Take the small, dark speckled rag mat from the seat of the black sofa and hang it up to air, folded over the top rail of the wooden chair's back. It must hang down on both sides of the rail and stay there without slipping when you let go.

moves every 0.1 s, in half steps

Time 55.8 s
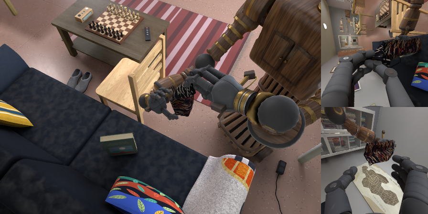C560 R504689363545429445456429555084t500448645i523550647m500550647r477550647e551713437 L521627343438542566529591470000t500487637i523492642m500475646r477488643e595675329

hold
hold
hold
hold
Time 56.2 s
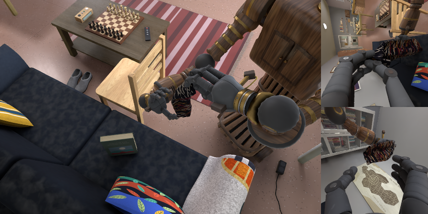C560 R504689363545429445456429555084t500448645i523550647m500550647r477550647e551713437 L521627343438542566529591470000t500486637i523492642m500474646r477488643e595675329

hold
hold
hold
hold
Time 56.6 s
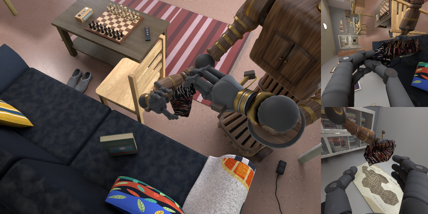C560 R504689363545429445456429555084t500448645i523550647m500550647r477550647e551713437 L521627343438542566529591470000t500486637i523492642m500474647r477488643e595675329

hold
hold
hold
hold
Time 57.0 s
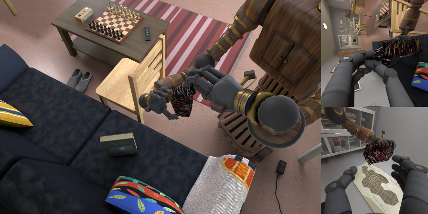C560 R504689363545429445456429555084t500448645i523550647m500550647r477550647e551713437 L521627343438542566529591470000t500487637i523492642m500475646r477488643e595675329

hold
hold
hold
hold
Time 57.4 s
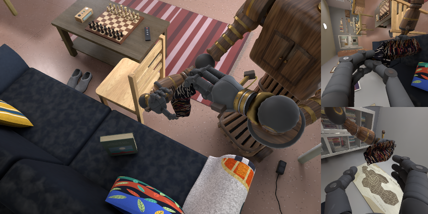C560 R504689363545429445456429555084t500448645i523550647m500550647r477550647e551713437 L521627343438542566529591470000t500486637i523492642m500474646r477488643e595675329

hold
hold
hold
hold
